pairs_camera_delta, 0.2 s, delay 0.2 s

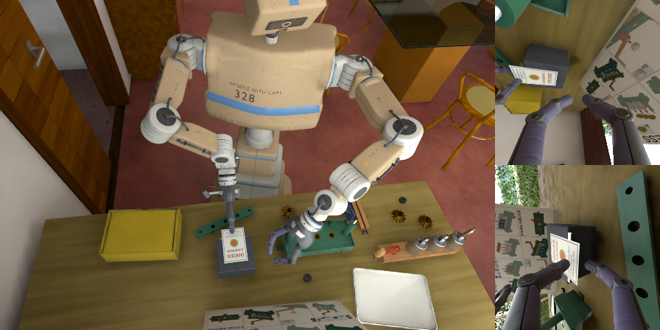R -55 211 1025, 8 99 7, -13 -6 99, 23, tips 0 -20 146, 0 19 147. L 77 260 870, -58 70 42, 46 71 -53, 14, tips 0 16 146, 0 -15 147. Base. Camera 1047, 5 -56 -82

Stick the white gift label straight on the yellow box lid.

R: position x=+2 y=+7 z=-5 rotation rx=+0.1 ry=+0.0 rz=-0.2 grip=+1 thumb thumb_x=+0 thumb_y=+0 thumb_z=+0 index index_x=+0 index_y=+0 index_z=+0 | L: position x=+0 y=+0 z=+0 rotation rx=+0.0 ry=+0.1 rz=-0.1 grip=+1 thumb thumb_x=+0 thumb_y=+0 thumb_z=+0 index index_x=+0 index_y=-1 index_z=+0 | base forward=+0 left=+0 turn_left=+0.0
